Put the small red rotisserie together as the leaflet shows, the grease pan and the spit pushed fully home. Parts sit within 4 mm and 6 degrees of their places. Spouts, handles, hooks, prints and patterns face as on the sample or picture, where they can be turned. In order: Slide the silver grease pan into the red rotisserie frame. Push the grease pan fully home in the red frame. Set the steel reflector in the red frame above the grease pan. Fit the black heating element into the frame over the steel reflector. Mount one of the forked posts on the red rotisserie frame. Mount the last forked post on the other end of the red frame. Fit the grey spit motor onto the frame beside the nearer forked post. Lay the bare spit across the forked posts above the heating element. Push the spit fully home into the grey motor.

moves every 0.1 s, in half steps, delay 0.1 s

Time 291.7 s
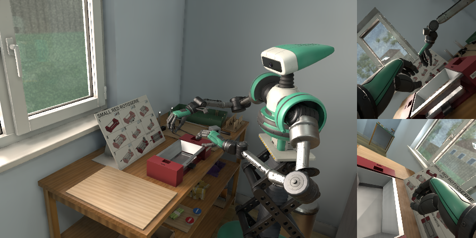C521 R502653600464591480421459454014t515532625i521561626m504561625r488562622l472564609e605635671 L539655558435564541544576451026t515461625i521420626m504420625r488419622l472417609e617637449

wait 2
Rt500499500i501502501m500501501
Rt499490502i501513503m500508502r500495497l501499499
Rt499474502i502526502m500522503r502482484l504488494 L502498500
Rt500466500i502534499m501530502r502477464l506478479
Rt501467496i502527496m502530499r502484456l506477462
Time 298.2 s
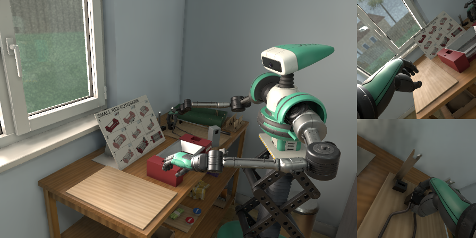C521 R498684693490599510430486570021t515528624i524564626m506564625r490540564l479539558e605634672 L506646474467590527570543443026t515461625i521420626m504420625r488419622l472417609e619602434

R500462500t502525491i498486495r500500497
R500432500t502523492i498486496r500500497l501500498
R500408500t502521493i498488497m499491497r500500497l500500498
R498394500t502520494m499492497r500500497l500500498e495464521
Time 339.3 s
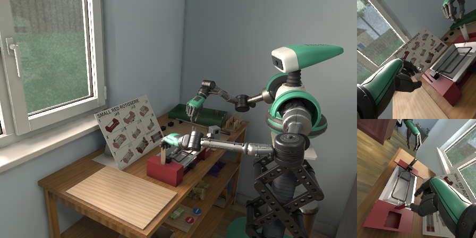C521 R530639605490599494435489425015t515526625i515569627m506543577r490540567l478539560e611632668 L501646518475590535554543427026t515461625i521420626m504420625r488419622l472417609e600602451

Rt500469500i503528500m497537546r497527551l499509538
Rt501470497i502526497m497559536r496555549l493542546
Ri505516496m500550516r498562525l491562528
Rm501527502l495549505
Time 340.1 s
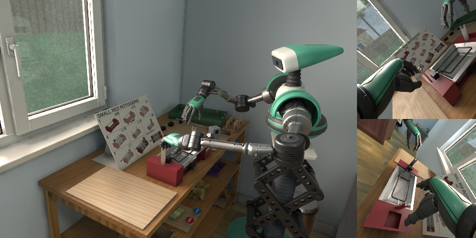C521 R532639606491599493434489425096t515490624i521599626m504604625r488604622l472600605e613632669 L501646518475590535554543427026t515461625i521420626m504420625r488419622l472417609e600602451

R573494568481520492500t500508501r500490500l500495502
R582504576477522493500t500506500i500502498r500495500
R582516576477522493500t500501500i500503499m499500500r500498500
R580526575477522493500t500505501i500499500m500498500
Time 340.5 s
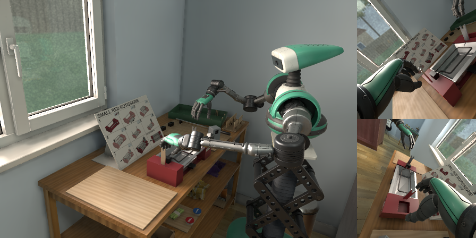C521 R548639620493598479423481439082t515499624i521596625m504594625r488595622l472595607e635635681 L501645518475590535554543427026t515461625i521420626m504420625r488419622l472417609e600602451

R575532567477522493500t500501500i500498500m500499500
R568538560479520495500t500503500e634462538
R559544553481518496500t500507500i500497500m500499500e620452527
R545550541484516498500t499499500i500499500m500501500l501498501e596474506
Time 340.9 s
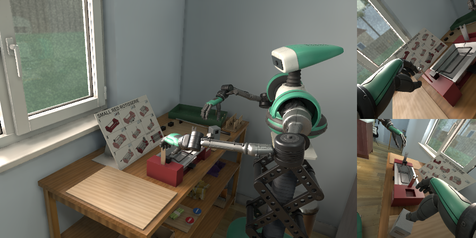C521 R561646631492594467415476452077t516502625i521594625m504593625r488594622l472595607e657631687 L501646518475590535554543427026t515461625i521420626m504420625r488419622l472417609e600602451

R532552528486514498500
R516534514i500501500m500501500
Rl500501500
hold
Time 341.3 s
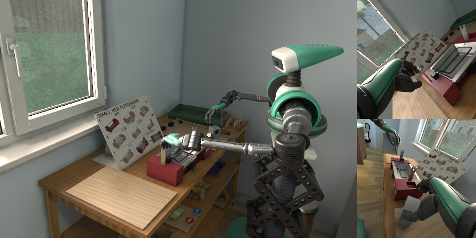C521 R566654636490591460412473461078t515500625i521593625m504594625r488594622l473593608e672629687 L501646518475590535554543427026t515461625i521420626m504420625r488419622l472417609e600602451

hold
R499522494
R499544490502500500500
R499550492
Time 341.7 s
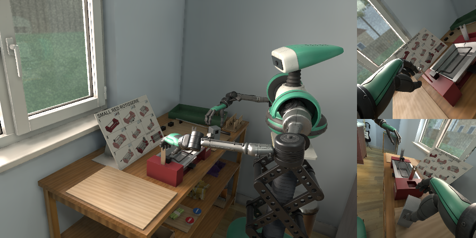C521 R566658635490591461412474461078t515500625i521593625m504594625r488594622l473595607e672630686 L501646518475590534554543427026t515461625i521420626m504420625r488419622l472417609e600602451

R498544496
R500538498
R500532500
R502520500
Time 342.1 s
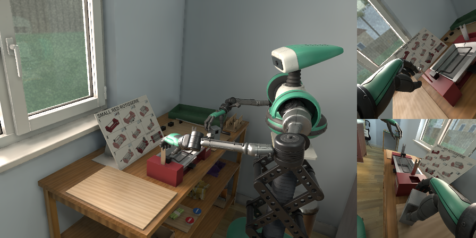C521 R565667634490592461412474461078t515500625i521593625m504594625r488594622l473595607e672633684 L501646518475590535554543427026t515461625i521420626m504420625r488419622l472417609e600602451

hold
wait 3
Rt500501500i500498500m500497500r500497500l500498501
Rt500506500i500492500m500492500r500492500l500493502
Rt500510500i500488500m500488500r500488500l500489502
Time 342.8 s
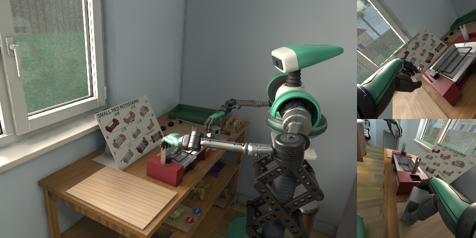C521 R566668634490592461412474461076t515501625i521592625m504592625r488592622l473593608e672633684 L501646518475590535554543427026t515461625i521420626m504420625r488419622l472417609e600602451

Rt500510500i500489500m500488500r500488500l500489501
Rt500509500i500496500m500495500r500495500l500495500
Rt500496500i500495500m500495500r500495500l500497500
Rt500505500m500499500r500495500l500497500
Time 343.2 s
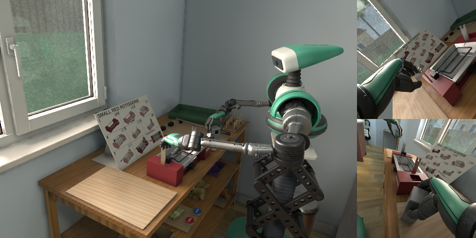C521 R566668634490592461412474461056t515509625i521581626m504581625r488581622l473581609e672633684 L501646518475590535554543427026t515461625i521420626m504420625r488419622l472417609e600602451

Rt501518498i500491499m500496499r500498500
R500500500t502531495i500487498m500494498r500496499
Ri500486497
R500496500t501529494i500482497m500489498l500497500
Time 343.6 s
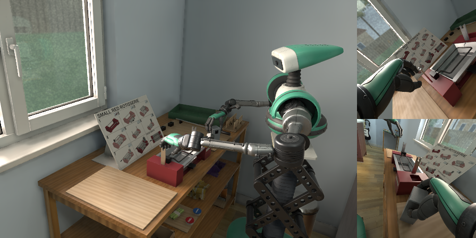C521 R566668634490592461412474461053t516511625i521579626m504579625r487579622l473579609e672633684 L501646518475590535554543427026t515461625i521420626m504420625r488419622l472417609e600602451

R500484500t500526495i500483497m501490498l500495500
R500468500t500525496i500485498m501491499
R500452500t500524496i499487498m500493499
R500440500t500522497i499489498m500494499r500497500
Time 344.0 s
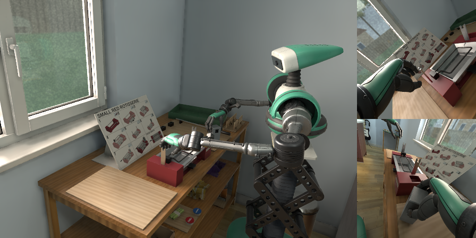C521 R566665634490592461412474461052t515510625i521577625m504577625r487578621l472574609e672632685 L501646518475590535554543427026t515461625i521420626m504420625r488419622l472417609e600602451

R498430500t500520498i500490499m500495499
R500430500t500519498
R500454500t500518498i500491499
hold
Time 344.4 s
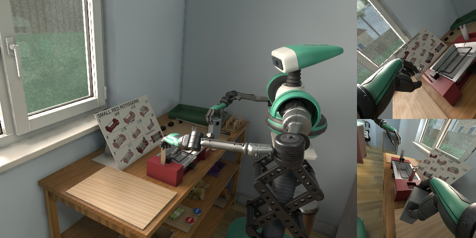C521 R566651634490592461412474461053t515510625i521577625m504577625r487578622l472574609e670628688 L501646518475590535554543427026t515461625i521420626m504420625r488419622l472417609e600602451

Rt500517498m500496499
hold
R500496500500504500500i500492499
R489482491500516500500
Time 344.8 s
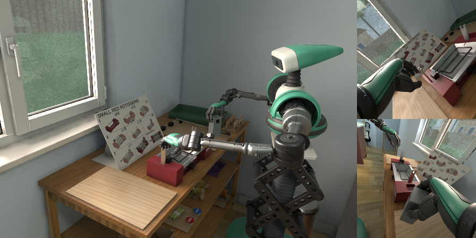C521 R565650634490592461412474461053t515509625i521577625m504577625r487578622l472574609e670628688 L501646518475590534554543427026t515461625i521420626m504420625r488419622l472417609e600602451

R475470481502530500500
R464466472502538500500
R462472470502540500500
R460476469502540500500
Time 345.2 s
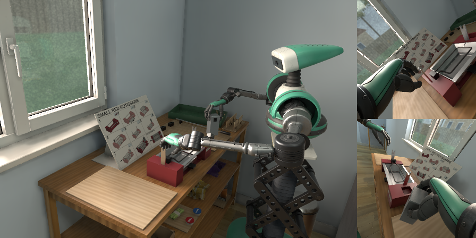C521 R561646631484592464406475477053t515509625i521577625m504577625r487578622l472574609e666627689 L501646518475590534554543427026t515461625i521420626m504420625r488419622l472417609e600602451

R458478469500540500500
R458478467500540500500
R458480467502538500500
R458484467502538500500
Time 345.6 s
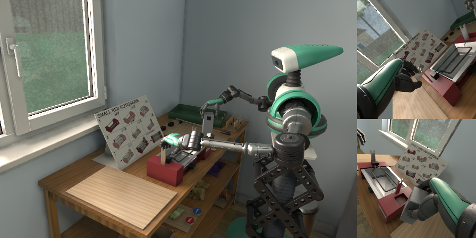C521 R550641624474592471403475509053t515509625i521577625m504577625r487578622l472574609e647640681 L501646518475591534554543427026t515461625i521420626m504420625r488419622l472417609e600602451

R456488467502540498500
R455492465502540498500
R458498467502538500500
R464512470502538500500
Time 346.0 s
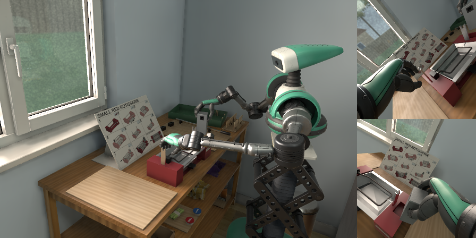C521 R542640618469593479408477533053t515509625i521577625m504577625r487578622l472574609e633645671 L501646518475590534554543427026t515461625i521420626m504420625r488419622l472417609e600602451

R471520475500536500500
R484516484500524500500
hold
hold
